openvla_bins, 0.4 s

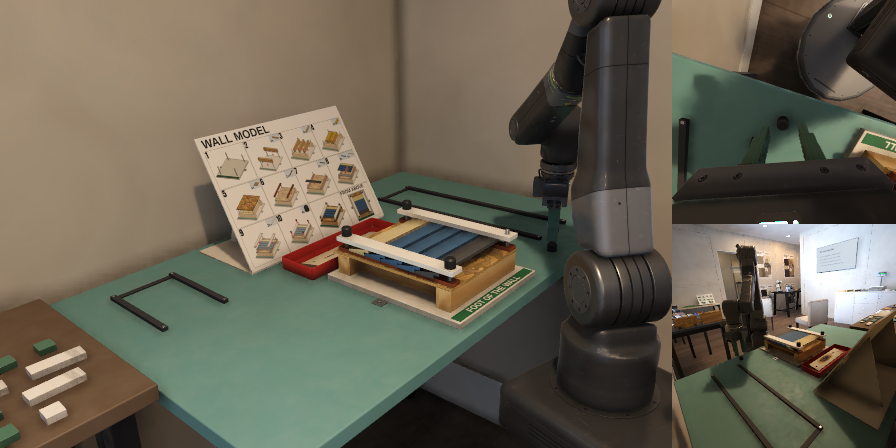R 453 15 1294, 5 93 36, -36 35 -87, 40. Base. Camera 534, -5 -93 -36

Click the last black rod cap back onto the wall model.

129 140 134 128 128 128 94 128 128 128
